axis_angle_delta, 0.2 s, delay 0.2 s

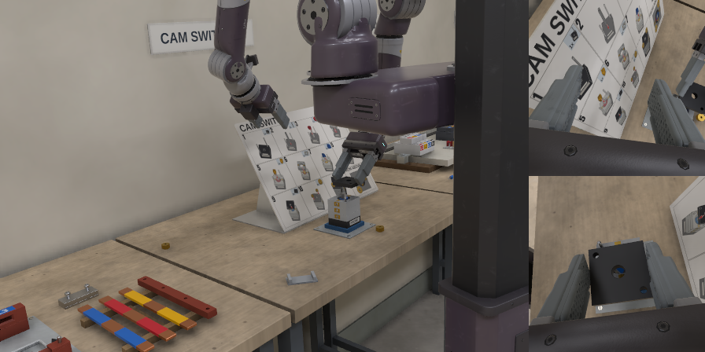R 337 -18 126, -24 72 -65, 95 32 0, 55. L 450 125 271, 40 -63 -67, -85 -53 -1, 66. Base. Camera -690 713 466, 87 -43 -25, -46 -89 -8

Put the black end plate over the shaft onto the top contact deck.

right position: -0.8 2.2 -0.9; rotation: -0.60 0.68 0.43 0.1; gripper: 4.5
left position: 0.0 0.1 0.0; rotation: -1.00 0.04 -0.05 0.1
base: 0.0 0.0 0.0
